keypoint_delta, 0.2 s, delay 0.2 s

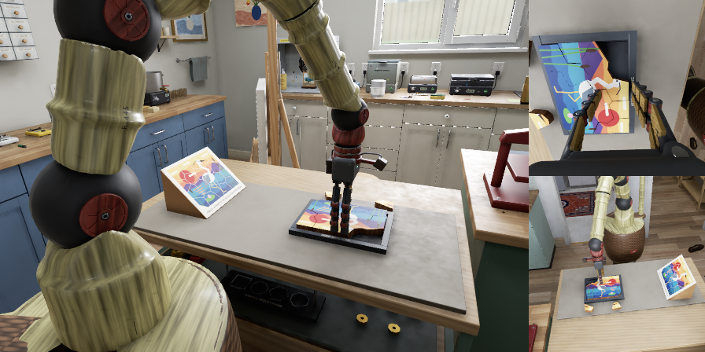R 191 441 765, 0 100 1, -42 1 -91, 63. Base. Camera 1359, -1 38 93, 100 3 0

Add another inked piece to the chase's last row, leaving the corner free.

R505493568493500490506499508 B500500500
